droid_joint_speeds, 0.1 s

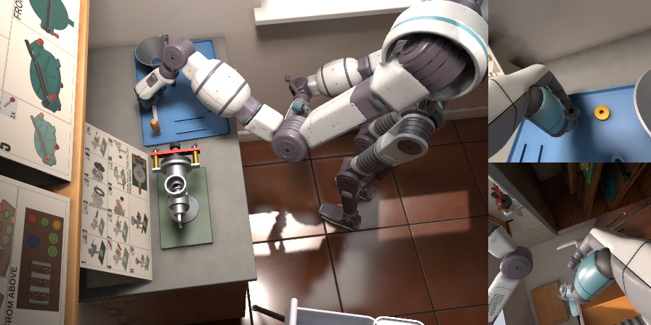R joints 11 6 -34 60 116 -94 21, 287 129 762, -60 42 68, 13 89 -43, 20, tips 21 30 153, 22 87 155, 8 54 93. L joints 35 16 -7 85 -12 -92 62, 761 395 893, 5 -6 -100, -47 -88 3, 7, tips 21 -39 153, 24 -77 155, 9 -54 81. Torso joints 567. Base. Camera 56 1025 2225, 21 -39 -90, -87 -49 0

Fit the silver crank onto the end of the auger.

[0.00, 0.00, 0.00, 0.01, 0.00, 0.00, 0.00, 0.83, 0.000, 0.000, 0.000, 0.000, 0.000, 0.000, 0.000, 0.000, 0.000, -0.16, 0.01, 0.30, 0.33, 0.39, 0.20, 0.07, 1.00, 0.006, -0.011, -0.010, 0.000, 0.010, -0.010, 0.000, 0.000, 0.000, -0.002, 0.000, 0.000, 0.00]
